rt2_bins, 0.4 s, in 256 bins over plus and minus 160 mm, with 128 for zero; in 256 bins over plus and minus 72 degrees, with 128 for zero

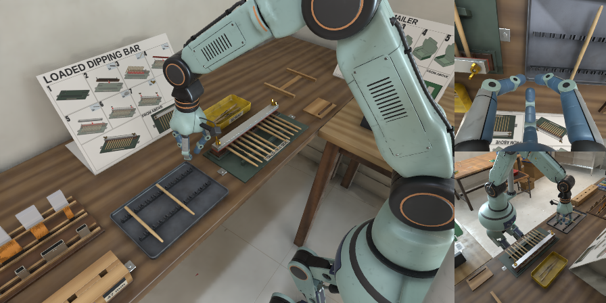R 494 52 77, 1 1 -100, 55 84 2, 19, tips 0 -17 146, 15 9 147, -15 9 146. Base. Camera 85 504 634, 39 -62 -68, -84 -55 2

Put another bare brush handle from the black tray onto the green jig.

0 104 198 125 126 128 166 220 128 128 128 128 128 128 128 128 128 128 128 128
